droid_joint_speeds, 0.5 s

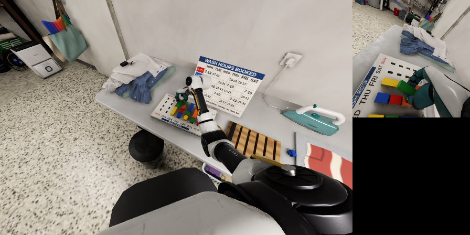R joints 36 10 80 34 -85 -26, 593 -225 836, -8 12 -99, 86 51 -1, 19, tips 16 31 124, 24 65 125, 6 65 125, -10 43 56, -22 41 51. Torso joints 328. Base. Head -17 52. Camera 87 -26 1419, 55 -18 -81, -30 -95 1

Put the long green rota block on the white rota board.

[0.21, -0.17, -0.44, 0.10, 0.24, -0.62, 0.95, 0.000, 0.000, 0.000, 0.000, 0.000, 0.000, 0.000, 0.000, 0.000, 0.000, 0.000, 0.000, 0.000, 0.000, 0.000, 0.000, 0.000, 0.000, 0.000, 0.00, 0.00]
